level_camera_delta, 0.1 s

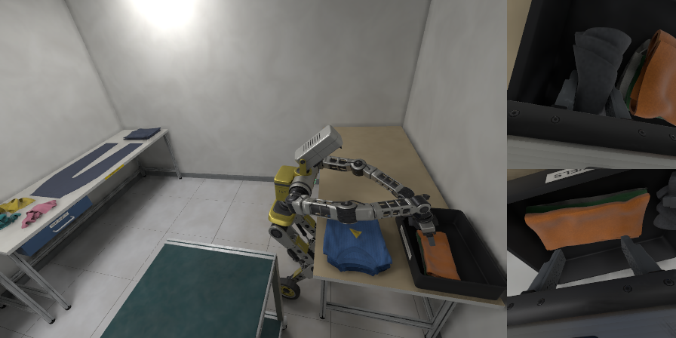R 686 935 748, 40 92 -2, 23 -8 97, 82. L 777 1053 938, 46 88 -10, -17 -3 -98, 35. Base. Camera 1913, -7 54 84, 99 13 0

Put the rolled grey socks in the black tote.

R500500500500500500500 L499504498500500500499 B500500500
